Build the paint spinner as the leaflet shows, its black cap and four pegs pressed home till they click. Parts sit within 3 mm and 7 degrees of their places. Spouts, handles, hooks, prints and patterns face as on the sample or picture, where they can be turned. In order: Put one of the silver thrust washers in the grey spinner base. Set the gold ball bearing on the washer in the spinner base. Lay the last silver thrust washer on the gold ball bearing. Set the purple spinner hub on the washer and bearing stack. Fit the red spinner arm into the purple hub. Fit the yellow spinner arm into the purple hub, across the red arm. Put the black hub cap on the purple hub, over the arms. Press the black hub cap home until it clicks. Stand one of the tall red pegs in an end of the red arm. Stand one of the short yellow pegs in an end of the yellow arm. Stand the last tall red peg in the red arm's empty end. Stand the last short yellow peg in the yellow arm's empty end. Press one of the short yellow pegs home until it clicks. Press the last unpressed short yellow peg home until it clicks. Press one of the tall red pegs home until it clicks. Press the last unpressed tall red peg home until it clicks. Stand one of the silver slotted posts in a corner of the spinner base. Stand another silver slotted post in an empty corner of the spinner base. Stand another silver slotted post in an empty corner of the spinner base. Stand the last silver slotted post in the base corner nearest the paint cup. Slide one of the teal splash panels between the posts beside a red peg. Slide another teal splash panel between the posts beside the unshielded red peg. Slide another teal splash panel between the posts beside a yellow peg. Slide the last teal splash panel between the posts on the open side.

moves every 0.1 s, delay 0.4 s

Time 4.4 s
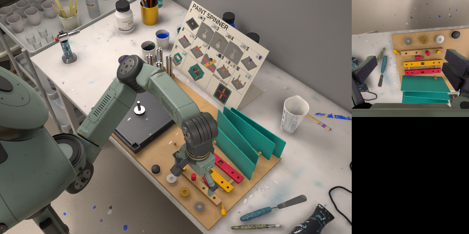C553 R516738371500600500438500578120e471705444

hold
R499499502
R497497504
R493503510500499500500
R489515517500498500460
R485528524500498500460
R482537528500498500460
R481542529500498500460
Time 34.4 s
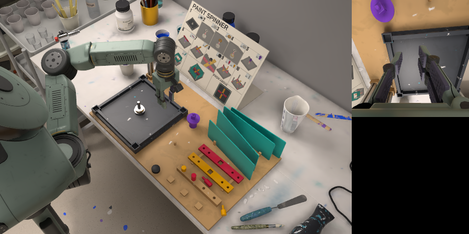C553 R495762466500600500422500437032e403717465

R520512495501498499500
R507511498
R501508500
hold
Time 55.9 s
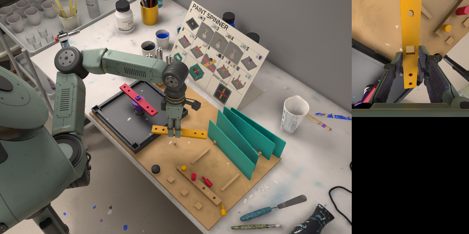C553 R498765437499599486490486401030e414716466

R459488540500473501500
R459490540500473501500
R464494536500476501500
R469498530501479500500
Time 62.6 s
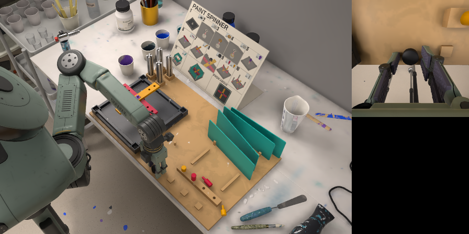C553 R482789409500600500569500427043e415721468

hold
R500499500
R500493500
R500486502
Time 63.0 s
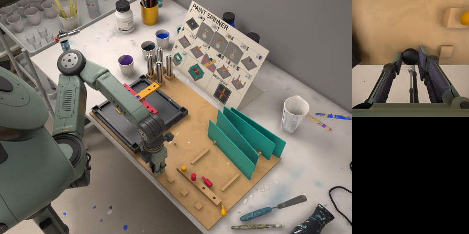C553 R482789409500600500569500427030e415721468

R498479509
R495475519
R491473532
R488473542e460507495
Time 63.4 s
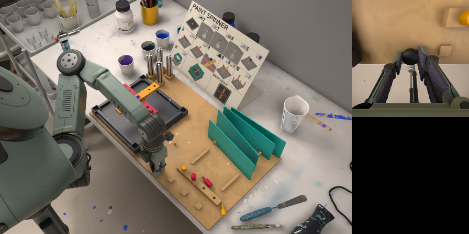C553 R482788409500600500568500427030e415720468

R487473549
R487474551
R487476551
R486478551e472494488
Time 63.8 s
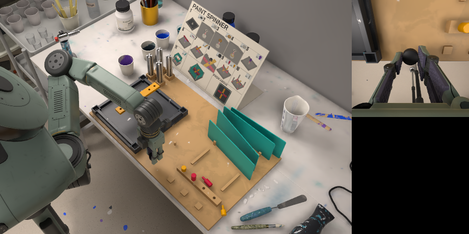C553 R480777418500600500568500427030e405719467

R486479552e474487486
R486479551e481489488
R487480552e487495492
R487483551e489487489
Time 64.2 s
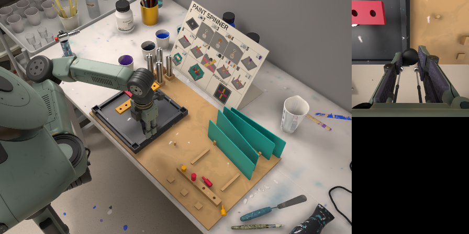C553 R474767439500600499568499427030e390722463

R487487548e491486490
R489493540e495493495
R494502525
R498508512
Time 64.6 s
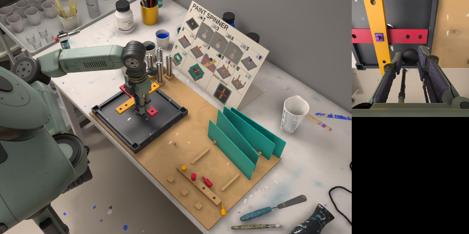C553 R468758460500600499568499427030e381719459

R500507503
hold
hold
R500500500
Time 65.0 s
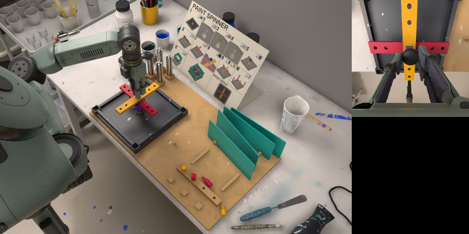C553 R464756474500600500569500427030e378716456

hold
R500503500
R500506500
R500507500
R500506500
R500505500
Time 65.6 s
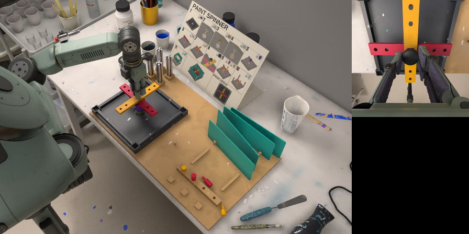C553 R464758474500600500569500427030e378717456

R500506500
R500507500
R500507500
R500508500
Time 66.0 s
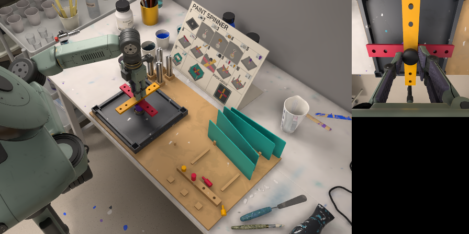C553 R464760474500600500569500427030e378718457

R500508500
R500509500
R500510500
R500510500
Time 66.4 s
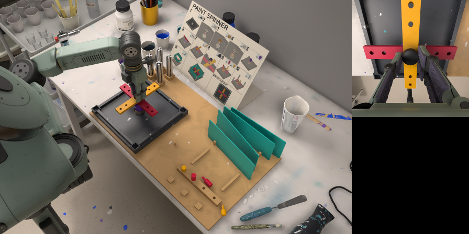C553 R464763474500600500568500427030e377720457

hold
R500506500
R500502500
R500499500
R500496500
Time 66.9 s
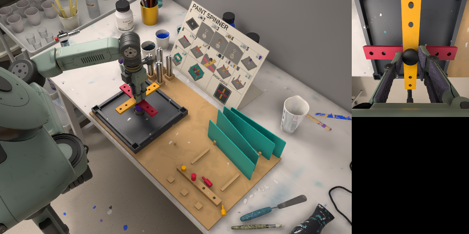C553 R464763474501600501569500427030e377720457

hold
hold
hold
R500502500
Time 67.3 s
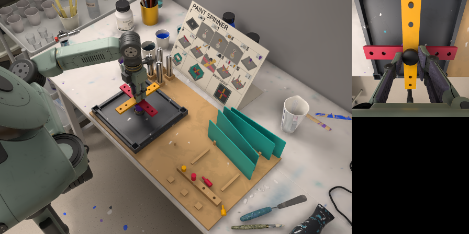C553 R464763474500600500569500427030e377720457

R500503500
R500503500
R500502500500500500510
hold
hold
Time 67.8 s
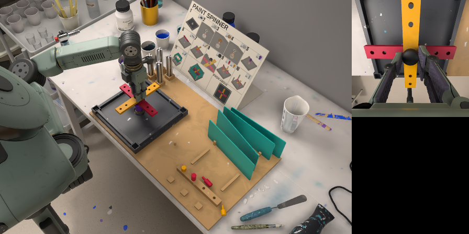C553 R464762474500600500568500427030e377719457

hold
R500499500
R500494500
R500489500500500500460
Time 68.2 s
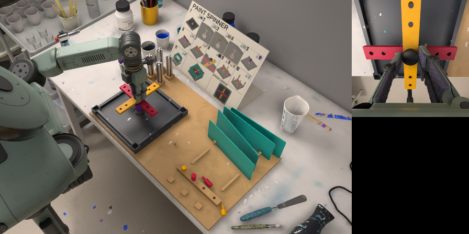C553 R464763474500600500568500427034e377720457

R500489500
R500492500
hold
hold
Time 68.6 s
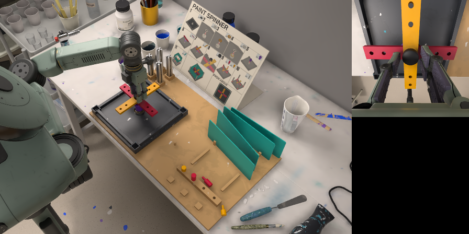C553 R464762474500600500569500427040e377719457

hold
hold
hold
hold
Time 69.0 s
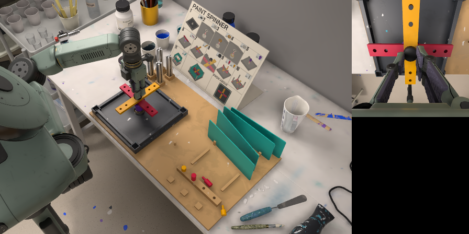C553 R464759474500600500569500427019e378718457

R500503500
R500506500
R500509500
R500509500
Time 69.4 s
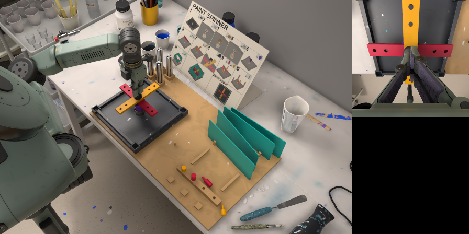C553 R464759474500600500568500427000e378718457

R500512500
R500515500
R500517500
R500517501
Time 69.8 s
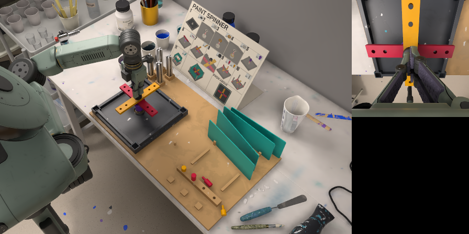C553 R464761474500600500568500427000e378718457

hold
R500516501
R500510500
R500504500
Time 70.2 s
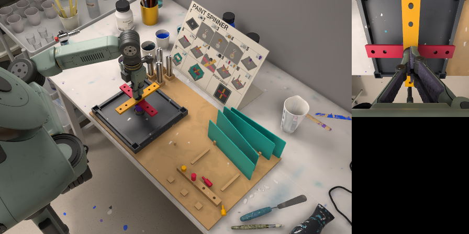C553 R464761474501600501569500427000e377719457

R500503500
hold
hold
R500498500
R500493500
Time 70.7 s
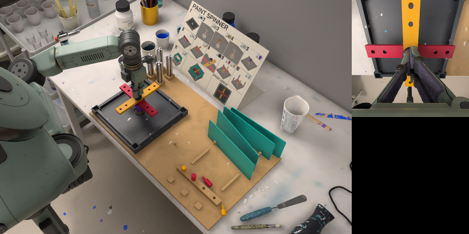C553 R464761474500600500568500427000e377719457

R501488499
R503488496
R509491487
R517493476500500500530
R524497464
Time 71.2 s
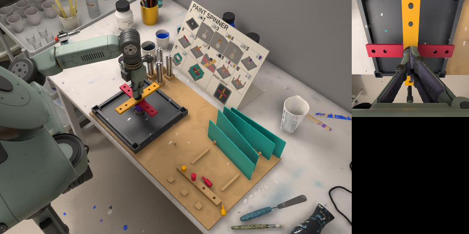C553 R464760474500600500569500427000e377718456

R528500457
R529504455
R530505455
R530506455
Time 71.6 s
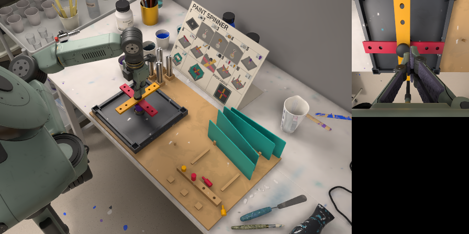C553 R468756469500600500569500427000e380715457

R530507455e538500511
R530508454e543507513
R529508456e545506510
R529508455e550509509
